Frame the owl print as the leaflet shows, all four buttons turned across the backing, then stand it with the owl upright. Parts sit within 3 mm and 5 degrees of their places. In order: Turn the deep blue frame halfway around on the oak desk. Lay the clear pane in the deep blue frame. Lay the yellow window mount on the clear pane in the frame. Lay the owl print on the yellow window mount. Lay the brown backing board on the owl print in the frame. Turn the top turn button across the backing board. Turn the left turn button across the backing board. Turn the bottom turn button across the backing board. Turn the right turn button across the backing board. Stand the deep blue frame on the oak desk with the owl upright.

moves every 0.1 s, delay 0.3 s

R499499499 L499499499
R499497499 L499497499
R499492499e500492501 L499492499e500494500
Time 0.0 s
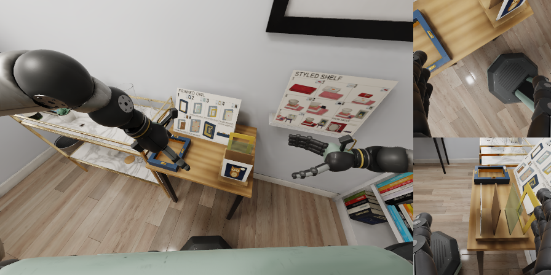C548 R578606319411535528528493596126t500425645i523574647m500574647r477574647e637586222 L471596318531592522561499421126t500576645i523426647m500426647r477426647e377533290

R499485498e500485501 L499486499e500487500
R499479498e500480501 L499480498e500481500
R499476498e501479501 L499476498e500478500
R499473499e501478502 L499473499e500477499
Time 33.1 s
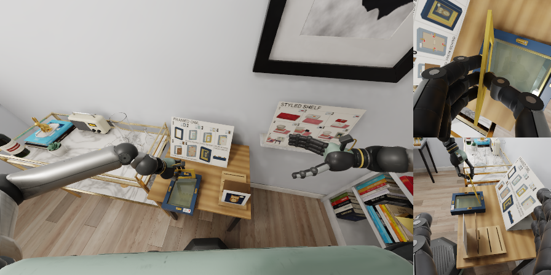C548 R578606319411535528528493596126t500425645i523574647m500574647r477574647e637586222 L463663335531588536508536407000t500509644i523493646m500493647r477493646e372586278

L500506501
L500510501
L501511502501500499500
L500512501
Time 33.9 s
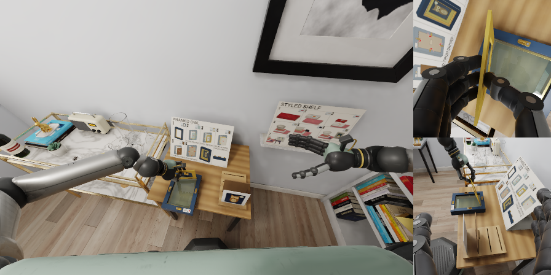C548 R578606319411535528528493596126t500425645i523574647m500574647r477574647e637586222 L463669336532587536508536407000t500509644i523493646m500493647r477493646e373590277

L498499510500512500500t500482490i500511495m500512495r500509496
L498499509500510500500t500494497i500504498m500504498r500503499
L498499505500507500500t500501500i500499500m500499500r500499500
hold
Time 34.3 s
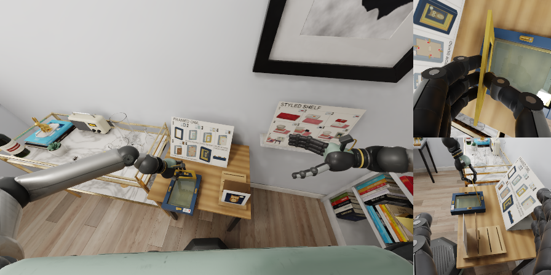C548 R578606319411535528528493596126t500425645i523574647m500574647r477574647e637586222 L462671340537587532495536407000t500509644i523493646m500493647r477493646e374589279

L499499500500501499500i500499500m500499500r500499500
Lt500500499i500499500m500499500r500499500
L499500499500500500500t500503500i500497500m500497500r500497500
Lt500506500i500494500m500493500r500494500
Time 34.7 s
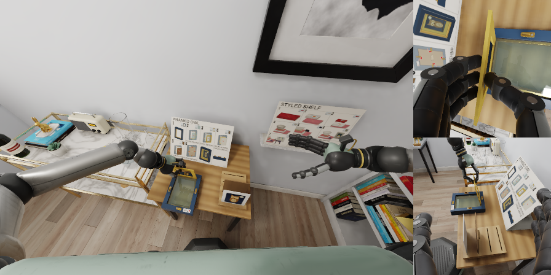C548 R578606319411535528528493596126t500425645i523574647m500574647r477574647e637586222 L462670342539587528487536407002t500511645i523491647m500492647r477492646e374588280

Lt500507500
Lt500504500m500496500
Lt500501500
L499500496t500502500i500497499m500498499r500497500
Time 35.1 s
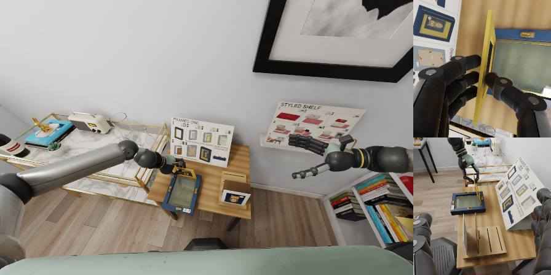C548 R578606319411535528528493596126t500425645i523574647m500574647r477574647e637586222 L462671342540587528487536407011t500515645i523487647m500486647r477487646e374588280

L498502490500500501500t500504500i500495499m500496499r500495500
L496505483499500502500t500503500i500497500m500497500r500497500
L495509476498500503500t500505500i500495500m500494500r500495500e497498496
L494513472498501504500t500503500i500497500m500497500r500497500
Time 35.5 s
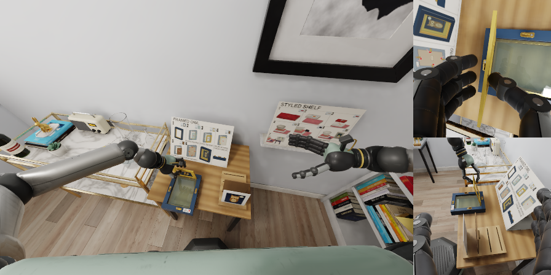C548 R578606319411535528528493596126t500425645i523574647m500574647r477574647e637586222 L462671340539588528487535407017t500518645i523484646m500484646r477484646e374588279

L494515474498500504500t500506500i500495500m500494500r500494500
L495518475497500504500t500503500i500498500m500498500r500498500
L496519478497500503500t500505500i500495500m500495500r500495500
L496521479498500503500t500502500i500497500m500498500r500498500
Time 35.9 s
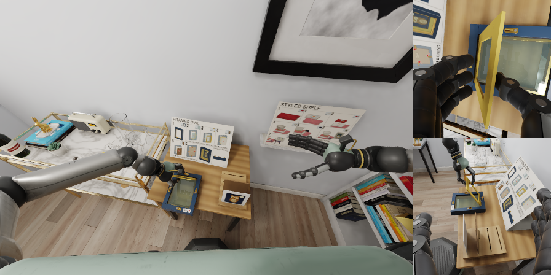C548 R578606319411535528528493596126t500425645i523574647m500574647r477574647e637586222 L460676331535590525485532407025t500522645i523480646m500480646r477480646e372589276

L496522481498500503500t500505500i500494500m500494500r500494500
L497523482497500504500t500502500i500498500m500498500r500498500
L498522486498500504500t500505500i500495500m500495500r500495500
L498522488498500503500t500502500i500498500m500498500r500498500
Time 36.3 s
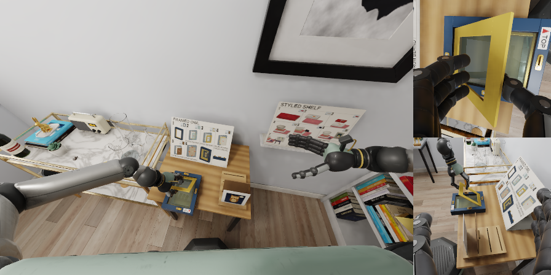C548 R578606319411535528528493596126t500425645i523574647m500574647r477574647e637586222 L458685322530593522483528405033t500526645i523475646m500476646r477476646e373592274

L498521491498500503500t500505500i500495500m500495500r500495500
L498518493498500504500t500507500i500494500m500493500r500493500
L499516495498500504500i500494500m500494500r500494500
L499512495498500503500e508504507
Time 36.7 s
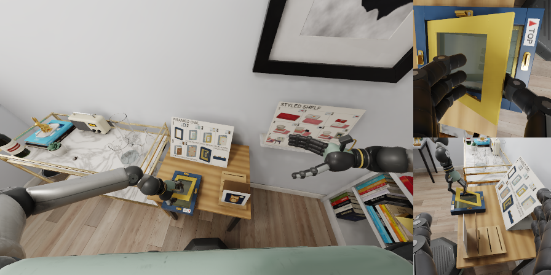C548 R578606319411535528528493596126t500425645i523574647m500574647r477574647e637586222 L457695316526595518482523404041t500530645i523471646m500471646r477471647e375597274

L498507493
L498501491
L497495491
L496491493500500500500
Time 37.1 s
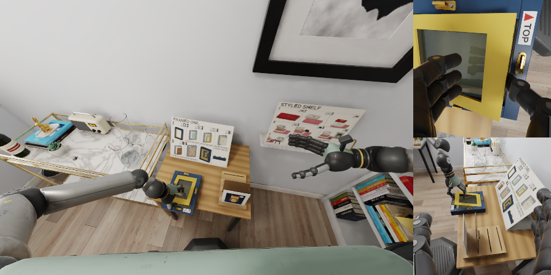C548 R578606319411535528528493596126t500425645i523574647m500574647r477574647e637586222 L456702313521597515481519404053t500536645i523466646m500466646r477466647e378599275

L496491495
L497492497
hold
hold
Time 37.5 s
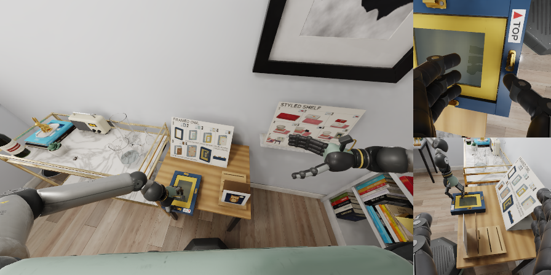C548 R578606319411535528528493596126t500425645i523574647m500574647r477574647e637586222 L456699311521597515481519404053t500536645i523465646m500465646r477465647e376598274

hold
L504495499t500497500i500502500m500503500r500503500
L511489500499500499500m500502500r500502500
L520479500498500497500t500488498i500506499m500506499r500506499
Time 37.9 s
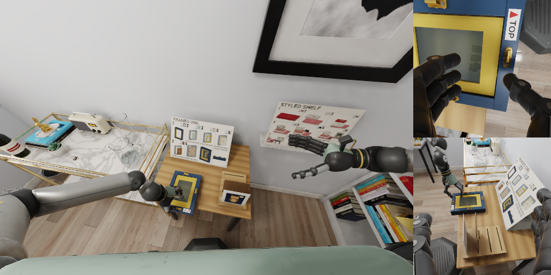C548 R578606319411535528528493596126t500425645i523574647m500574647r477574647e637586222 L455698310521597515481519404053t500536645i523465646m500465646r477465647e376597274

L528471500498500496500t500498500i500502500m500502500r500502500
L532467500498500496500t500496500i500504500m500505500r500505500
L535465500498500495500t500497501i500505501m500504501r500504501e515496523
L535465500498499495500i500509500m500504500r500504500
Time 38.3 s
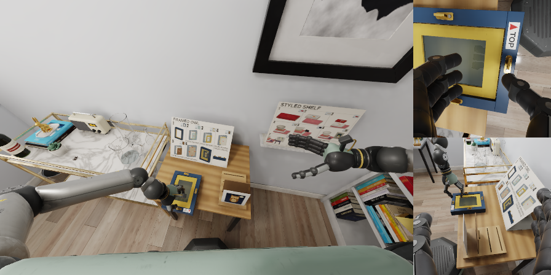C548 R578606319411535528528493596126t500425645i523574647m500574647r477574647e637586222 L464690310524596513482518403043t500530644i523469646m500469646r477469646e378597278

L535464500498499496500t500496500i500505500m500505500r500505500
L534465500498500496500t500495500i500505500m500505500r500505500
L535465501498500495500t500495500i500504500m500505500r500505500
L536472501498500495500t500495500i500504500m500505500r500505500
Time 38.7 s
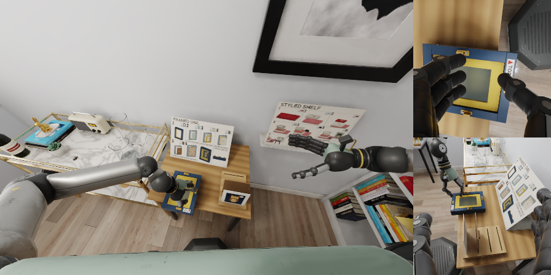C548 R578606319411535528528493596126t500425645i523574647m500574647r477574647e637586222 L479674311531595511484517403036t500527645i523475646m500473646r477473647e386596288

L536481500498500495500i500501500m500501500r500502500
L538492500498500496500t500490497i500505499m500505499r500505499e529503517
L539500500498500496500t500499500i500501500m500501500r500501500e531507514
L539505501498499496500t500497499i500501500m500502500r500502500e530511510
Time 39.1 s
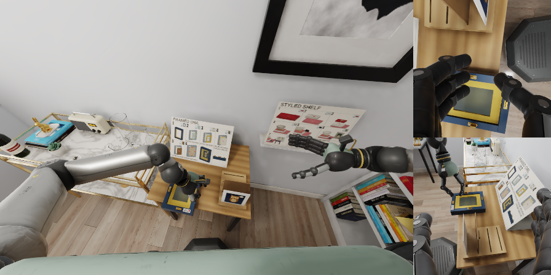C548 R578606319411535528528493596126t500425645i523574647m500574647r477574647e637586222 L496662312538592509485515402026t500522645i523479646m500479646r477479647e396595297

L540507500499499496500t500493498i500504499m500504499r500504499e531512507
L538507500499500496500t500501500i500499500m500500501r500501500e529511505
L535506500499500496500t500503501i500500501e527510504
L525504500499499497500m500499501e519507502
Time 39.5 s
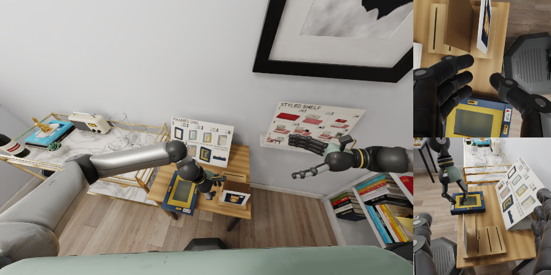C549 R578606319411535528528494596126t500425645i523574647m500574647r477574647e637586221 L513664312542590506487513402019t500518644i523481646m500481646r477481646e410599301

L515502500500499498500
L506501499
hold
hold
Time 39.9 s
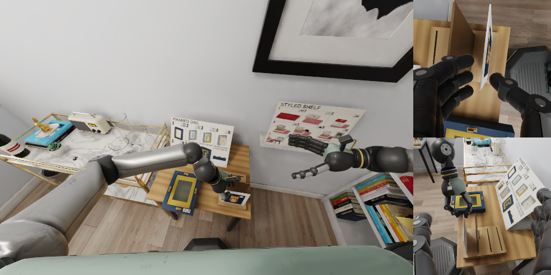C548 R578606319411535528528493596126t500425645i523574647m500574647r477574647e636586221 L525666313546589505488512401021t500520644i523481647m500481647r477482646e419602303

hold
L501504499500500499500t500499501i500502500m500502500r500501501
L504510499t500498500i500502499m500502499r500501500
L506515498t500489497i500507498m500507498r500505499
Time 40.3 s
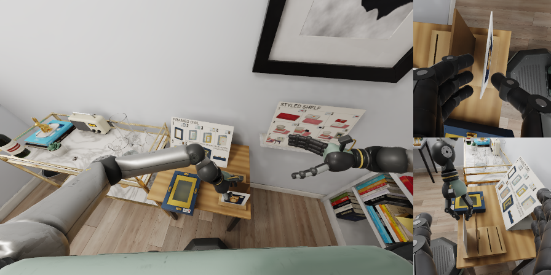C548 R578606319411535528528493596126t500425645i523574647m500574647r477574647e637586221 L526667313546589505488512401022t500521645i523481647m500481647r477482646e419603303

L507516497t500498500i500503500m500503500r500503500
L507515497t500496500i500504500m500504500r500505500
L506512498t500498502i500503501m500503501
L503507499t500497501i500504500m500504500r500505500
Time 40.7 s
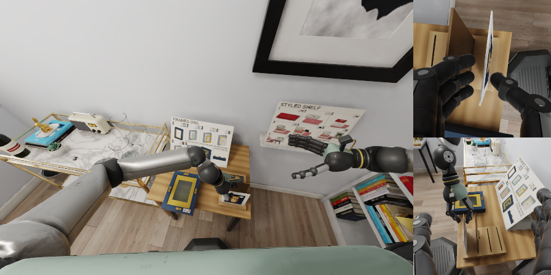C548 R578606319411535528528493596126t500425645i523574647m500574647r477574647e637586221 L528672312547588505488512401014t500516644i523485646m500485646r477484646e421606301

L501503499t500496500i500505500m500505500r500505500
Lt500495500i500505500m500505500r500505500
Lt500495500i500505500m500505500r500505500
Lt500495500i500505500m500505500r500505500
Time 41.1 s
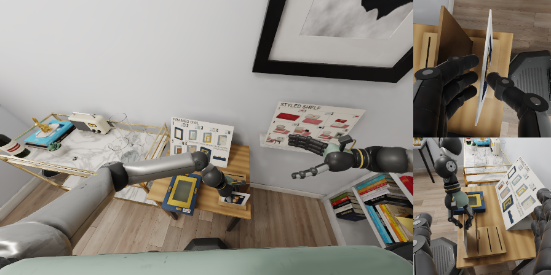C548 R578606319411535528528493596126t500425645i523574647m500574647r477574647e636586222 L531677312547588505488512401008t500514645i523488647m500488647r477488647e423608300

Li500502500m500502500r500502500
Lt500489494i500505497m500505497r500505497
Lt500480489i500510495m500510495r500509495
L499498499t500475484i500514493m500513493r500513493
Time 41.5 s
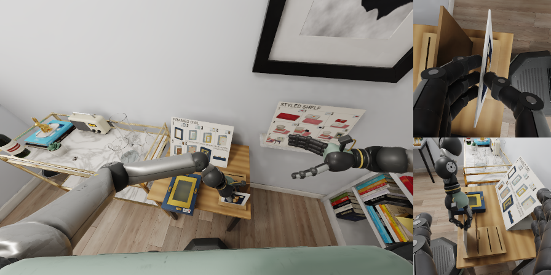C548 R578606319411535528528493596126t500425645i523574647m500574647r477574647e637586222 L531677312547588505488512401000t500510646i523493647m500493647r477493647e423608300

L499494499
L499489499i500514493m500514493r500513494
L498481499t500477486m500513494
L496474500e498488509
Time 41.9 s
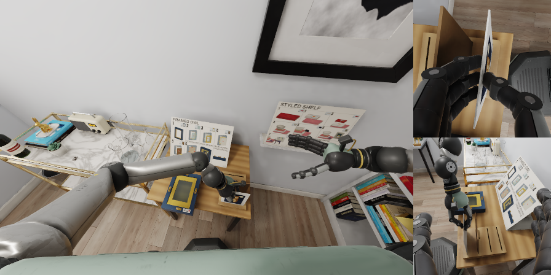C548 R578606319411535528528493596126t500425645i523574647m500574647r477574647e637586221 L531676312547588505488512401000t500507644i523493646m500494646r477494646e423607300

L488472501e491485509
L478475503500501500500
L464482506
L453488508
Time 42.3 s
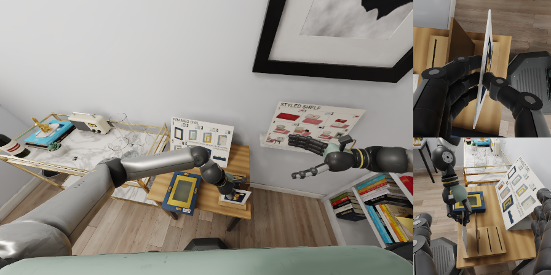C548 R578606319411535528528493596126t500425645i523574647m500574647r477574647e636586222 L528666312547588506488512401000t500507644i523494646m500494646r477494646e421603303

L446493509
L446496510501499499500
L448498514504496499500e454488478
L450500518507493500500
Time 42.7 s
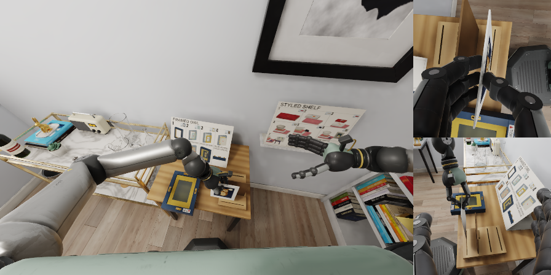C548 R578606319411535528528493596126t500425645i523574647m500574647r477574647e637586221 L510660316547588505487513402000t500507644i523494646m500494646r477494646e404598299

L451501522509491500500
L454502523511490499500
L455503521511490499500
L455504519509491499500
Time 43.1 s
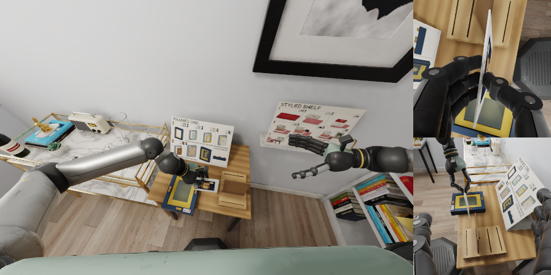C548 R578606319411535528528493596126t500425645i523574647m500574647r477574647e637586222 L488660324546587518497522402000t500507644i523494646m500494646r477494646e384594288

L462505514506494499500
L468507509e483490481
L477506505501499500500e489491489
L486504502
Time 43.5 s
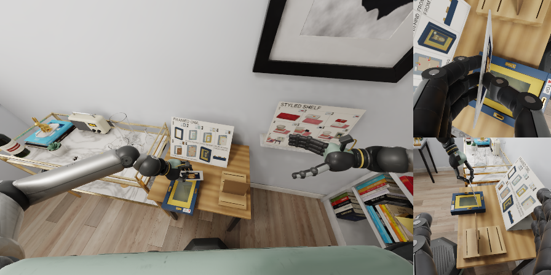C548 R578606319411535528528493596126t500425645i523574647m500574647r477574647e637586222 L468662334544583535509534407000t500507644i523494646m500494646r477494646e372590274

L494502499
hold
L499499499
hold
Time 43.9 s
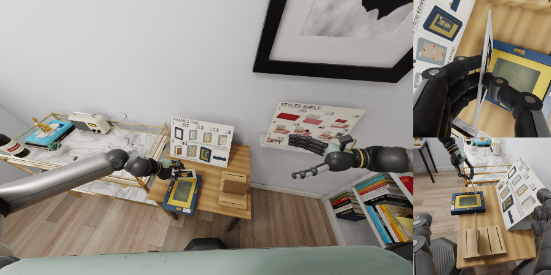C548 R578606319411535528528493596126t500425645i523574647m500574647r477574647e637586222 L462664335544583535510535407000t500507644i523494646m500494646r477494646e368588270

hold
L499503500501499500500
L499508500
L500512500
L500512501
L499510504501503499500
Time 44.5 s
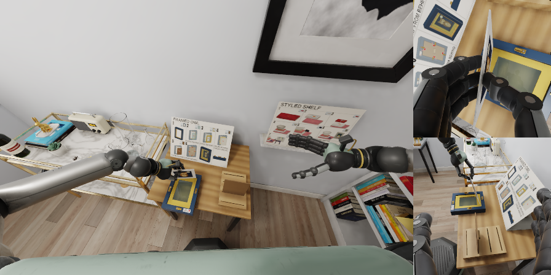C548 R578606319411535528528493596126t500425645i523574647m500574647r477574647e637586222 L462665335544582536511535407000t500507644i523494646m500494646r477494646e368589270

L498506508501508499500
L498502511500512500500
L497500512500513500500t500482490i500511495m500510495r500510495
L497500510500511500500t500494498i500504499m500504499r500504499
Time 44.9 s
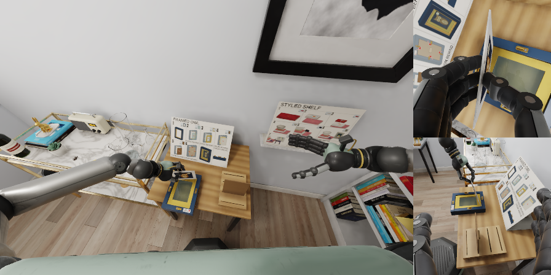C548 R578606319411535528528493596126t500425645i523574647m500574647r477574647e637586222 L462670337546582534505536407000t500507644i523494646m500494646r477494646e370591271

L498499507500509500500t500501500i500499500m500499500r500499500
L499499504
Lt500500499i500499499
Lt500500499m500499499r500499499
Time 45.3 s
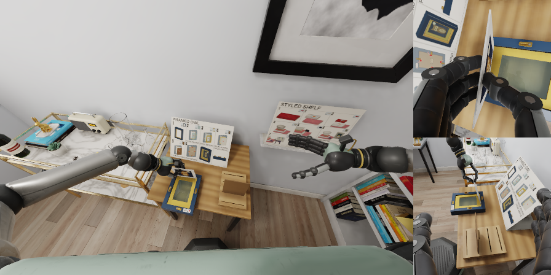C548 R578606319411535528528493596126t500425645i523574647m500574647r477574647e637586222 L462671342551582527491536407000t500508644i523493646m500493646r477494646e372590275

Lt500503500i500497500m500497500r500497500
Lt500507500i500494500m500493500r500492500
Lt500508500i500494500
Lt500505500
Lt500502501r500499501
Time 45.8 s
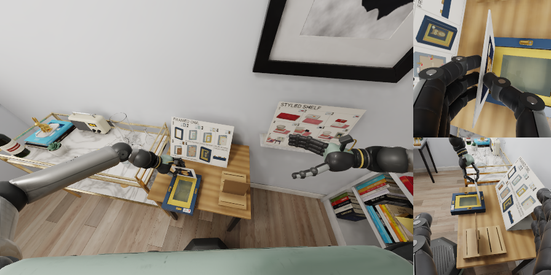C548 R578606319411535528528493596126t500425645i523574647m500574647r477574647e637586222 L461671342551582525489536407003t500511644i523490646m500491646r477491646e372590275

L498501494500501501500t500503501i500496501m500496501r500497501
L497502488500501502500t500502500i500498500m500498500r500499500
L496505480499500503500t500505500i500495500m500495500r500495500
L495509473498500505500t500503500i500498500m500498500r500497500
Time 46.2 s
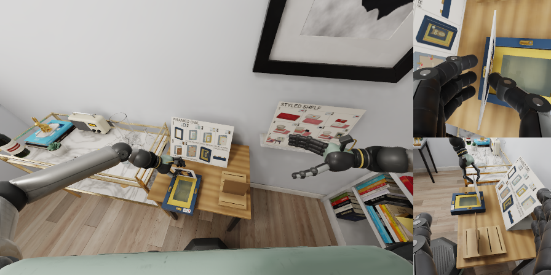C548 R578606319411535528528493596126t500425645i523574647m500574647r477574647e637586222 L461671342551582525488535407015t500517645i523485646m500485646r477485647e372590275

L495513471498500506500t500503500i500497500m500497500r500496500
L495516473498500506500t500502500r500498500
L495518475498500505500t500504500i500496500m500496500r500496500e499501497
L496520477498499505500m500497500r500497500e501503498
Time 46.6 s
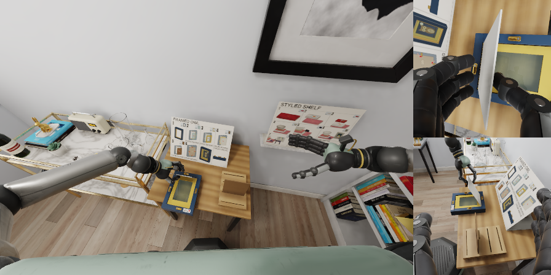C548 R578606319411535528528493596126t500425645i523574647m500574647r477574647e637586222 L460674333546586523486533407021t500520645i523481646m500481646r477481647e370590272

L496522479498499506500t500503500i500497500m500497500r500497500
L497522481498500506500t500502500
L497522484498500506500t500503500i500497500m500497500r500497500
L498523486498500506500r500498500
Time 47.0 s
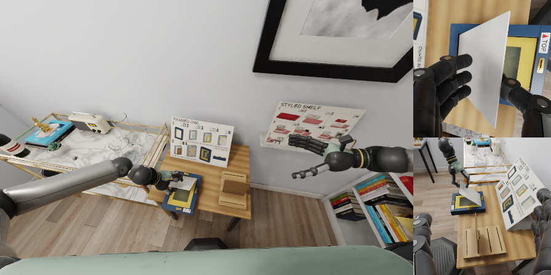C548 R578606319411535528528493596126t500425645i523574647m500574647r477574647e637586222 L458683323539590521484529406028t500524645i523478646m500478646r477478647e370592270

L499522489498500505500t500503500i500496500m500496500r500497500
L499522491498500505500t500506500i500494500m500494500r500494500
L499519494498499506500t500509500i500491500m500491500r500491500
L499515496498499506500t500510500i500492500m500492500r500490500
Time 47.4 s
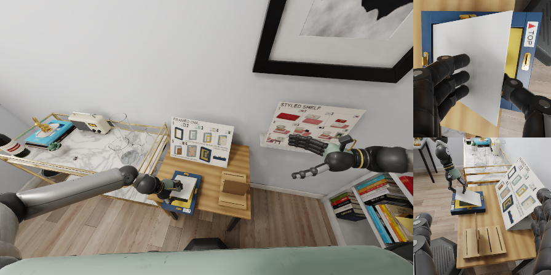C548 R578606319411535528528493596126t500425645i523574647m500574647r477574647e637586222 L457693316530594518482524405033t500526645i523475646m500476647r477475647e374597271

L500510496499500504500t500508499i500494500m500494500r500491500
L499506492499500503500r500495500
L497500490t500501500r500499500
L497494490t500499500r500501500
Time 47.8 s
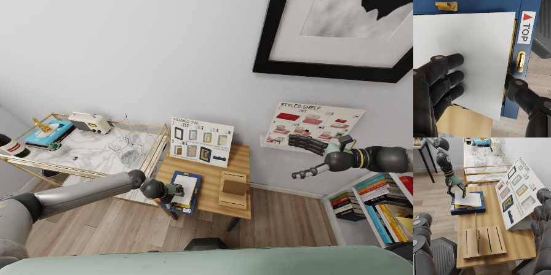C548 R578606319411535528528493596126t500425645i523574647m500574647r477574647e637586222 L456701314522596515480520404052t500537645i523466646m500467647r477465647e378601273

L497491493t500498500r500502500
L497490496
L498493498t500499500
hold
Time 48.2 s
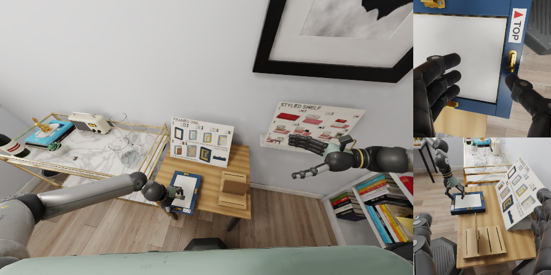C548 R578606319411535528528493596126t500425645i523574647m500574647r477574647e637586222 L455700310521597515480519404055t500538645i523465646m500465647r477464647e376600272

hold
hold
L500498500
L505495501500500499500t500496500i500503500m500503500r500503500
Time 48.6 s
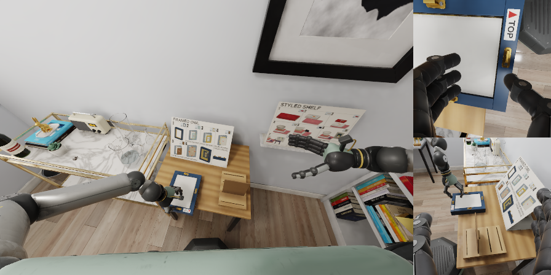C548 R578606319411535528528493596126t500425645i523574647m500574647r477574647e637586222 L455698310521597515480519404054t500537645i523465646m500465647r477465647e376600271

L511489502t500495500
L521480504499500498500t500499500i500501500m500501500r500501500e509498517
L530472506498500496500t500497500i500503500m500503500r500503500
L535468507498500496500t500495500i500505500m500505500r500505500
L536466507498499496500t500493500i500506500m500507500r500507500
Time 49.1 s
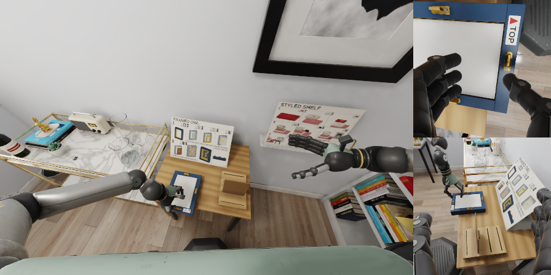C548 R578606319411535528528493596126t500425645i523574647m500574647r477574647e637586222 L459695311522596515481519404049t500534645i523467646m500467647r477467647e378599275

L537465507498499496500t500495500i500505500m500505500
L537465508498500496500t500494500i500506500m500505500r500506500
L537465507498500496500t500495500m500505500r500505500
L538465507498500496500t500495500i500505500m500505500r500505500
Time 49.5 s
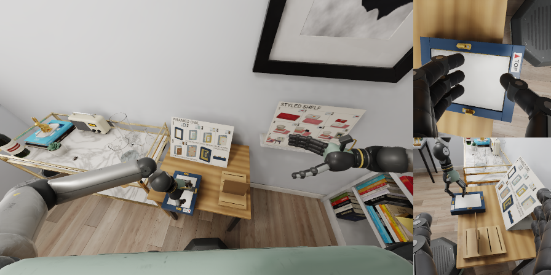C548 R578606319411535528528493596126t500425645i523574647m500574647r477574647e637586222 L475680314528595512483518403040t500530645i523472647m500472647r477472647e386599285

L538471508498500496500t500495500i500505500m500505500r500505500e528493526
L538478508498499496500t500498500i500501500m500501500r500501500e529494523
L538489508498499496500t500491498i500504499m500504499r500505499
L539499508498500496500t500499500i500501500m500501500r500502500
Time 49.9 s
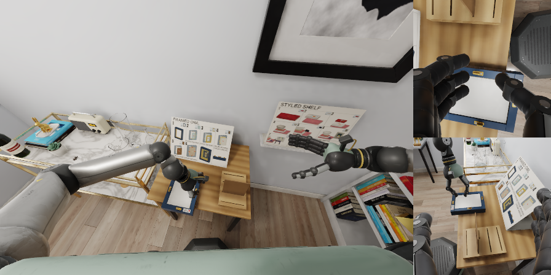C548 R578606319411535528528493596126t500425645i523574647m500574647r477574647e637586222 L492666318534594510484516403030t500525645i523477646m500478647r477477647e398597296

L540505508499500496500t500497500i500502500m500502500
L540507508499500497500t500492498i500505499m500505499r500505499
L539507507499500497500t500500501i500499500m500500501r500501500
L535506507499499497500i500500501r500499500
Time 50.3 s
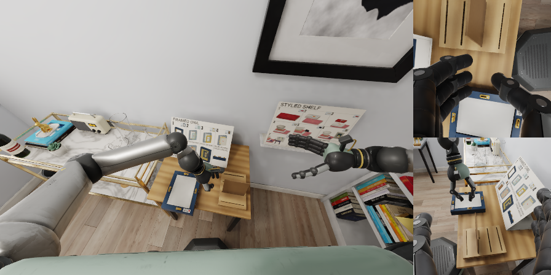C548 R578606319411535528528493596126t500425645i523574647m500574647r477574647e637586221 L509663322539592507486514402022t500520644i523480646m500480646r477481646e412599302

L525504504500499497500t500504501i500499501m500498501
L515502502
L506501501
hold
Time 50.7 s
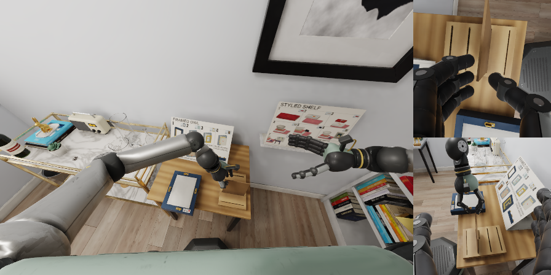C549 R578606319411535528528494596126t500425645i523574647m500574647r477574647e636586221 L526666326543590505487512402020t500519645i523481647m500481647r477482646e424601305

L499499499
hold
Lt500499500i500502500m500502500r500501500
L501504498m500502499
